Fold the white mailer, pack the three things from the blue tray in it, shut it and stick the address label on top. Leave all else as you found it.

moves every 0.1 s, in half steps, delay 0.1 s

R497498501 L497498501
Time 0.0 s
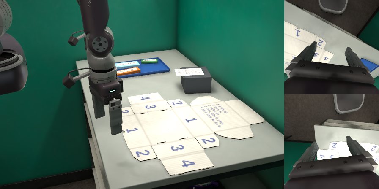C526 R474612438501600500449500586094e459486436 L457608523500600500449500586094e423491520

R497504501 L497504501
R498516499e500518500 L498516499e500518500
R498526499e498528499 L498526499e498528499
R497524501e496526501 L498524499e498526499
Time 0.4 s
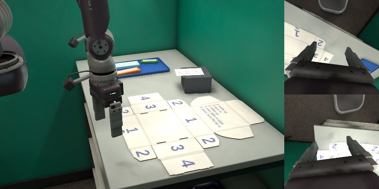C526 R474615438501600500449500586094e460488436 L457611523500600500449500586094e423492520

R497510501 L497512501
hold
hold
hold
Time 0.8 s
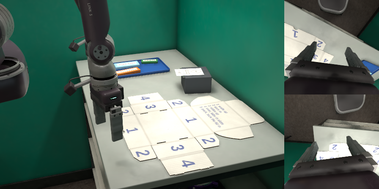C526 R475617438501600500449500586094e459491436 L457613523500600500449500586094e423496520

L498498499
hold
B499500491
B496500475
B493500457
B491500444
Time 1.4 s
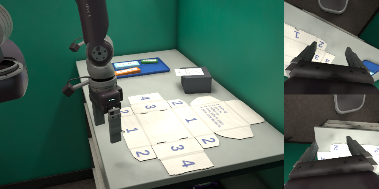C526 R473617435500600500451500587094e458491433 L459613521500600500451500587094e424496518

B491500439
B491501441
B492501449
B494500463
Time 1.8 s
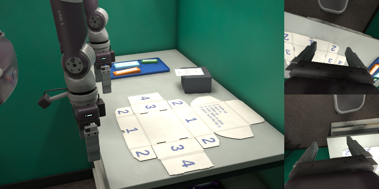C526 R463617416501600500467500594094e448491417 L464613503500600500467500594094e429496506

B497500481
hold
hold
hold
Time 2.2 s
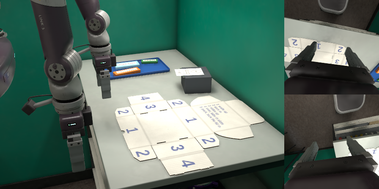C526 R458617409501600500474500597094e443491412 L465613496500600500474500596094e431496502

hold
hold
hold
hold
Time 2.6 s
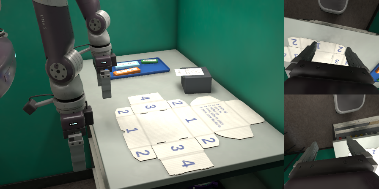C526 R458617409501600500474500596094e443491412 L465613496500600500474500596094e431496502

hold
R511500510500500500460 L506500508500500500460
R529500520500500500460 L515502518501500498460
R551504536499500497467 L530508529501500498467
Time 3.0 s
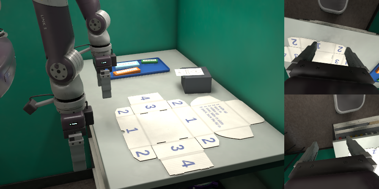C526 R459617409501600500474500596092e444492412 L465613496500600500474500596092e431496502

R571506547 L540510537
R579506554501500498500 L545512543499500497500
R581506555501500496500 L547512543
R581506555 L545510543501500496500
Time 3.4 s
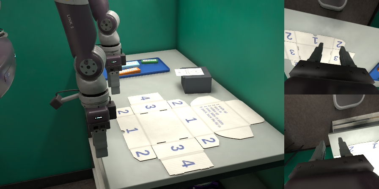C526 R473618419501600499474501596044e449495419 L474616504501600500474501596054e435500507

R581506555501500496500 L545510543501500496500
R581504555 L545510543
R581506553503500497500 L547510543501500496500
R581506553 L547512541
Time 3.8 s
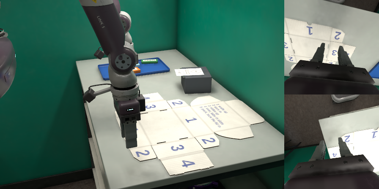C526 R489620429503600499474501597044e456501427 L483618512503600500474501596044e439507512

R581506553502498494500 L545510541501498496500
R583506555 L545510543
R583506555 L545510543501500496500
R581506555501500496500 L545512541
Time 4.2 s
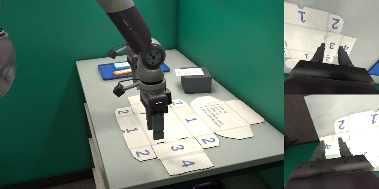C526 R509622442505600500473501596044e462511433 L495621522504600500473501596044e443515518

R576506549 L543510540501500496500
R559504539503500497500 L534506531
R540502526503500497500 L521504520
R519498513 L508500509
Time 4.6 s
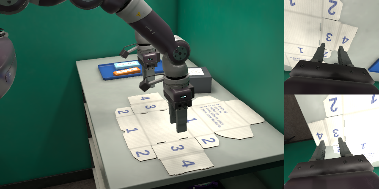C526 R524623452505600501473501596044e467523438 L504623530506600501473501596044e446524522

L501498503501500498500
R498498499
hold
hold
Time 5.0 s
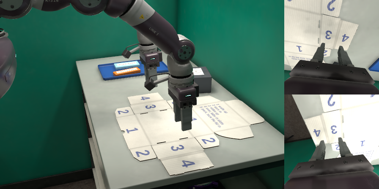C526 R527623454506600502473500596044e468525439 L506623531507600501473501596044e446525523

hold
hold
R496496499 L496496499
hold
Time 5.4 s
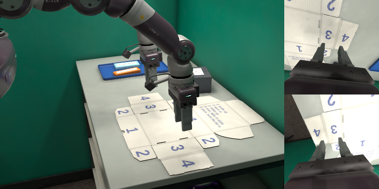C526 R527623454507600502473500596044e468526439 L506623531507600501473501596044e446525523

hold
hold
R515510499501500492460 L511510510501500492460
R537526498503500484460 L529526520503500484460
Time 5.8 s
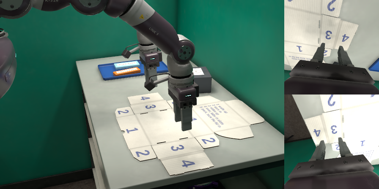C526 R527623454507600502473500596044e468525439 L506623531507600501473501596044e446525523

R558544497506500475460 L548542533506500475460
R575554496506500468500 L562552540507500467488
R576558494505500466500 L562556540507500467500
R567556495506500470500 L554554535508500471500
